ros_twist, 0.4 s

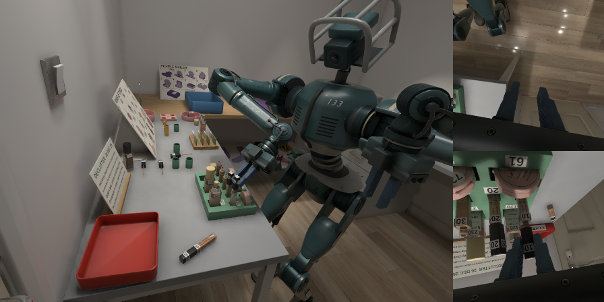R 437 17 919, 78 6 -62, -8 100 0, 17. L 310 330 1034, 0 0 -100, 35 94 0, 28. Base. Camera 829 479 1305, -53 -73 -43, -84 54 11

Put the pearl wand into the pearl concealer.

right_twist: {linear: {x: 0.000, y: 0.001, z: -0.012}, angular: {x: 0.00, y: 0.00, z: 0.00}}
right_gripper: {position: 0.012}
left_twist: {linear: {x: 0.000, y: 0.000, z: 0.000}, angular: {x: 0.00, y: 0.00, z: 0.00}}
left_gripper: {position: 0.028}
cmd_vel: {linear: {x: 0.000, y: 0.000}, angular: {z: 0.000}}
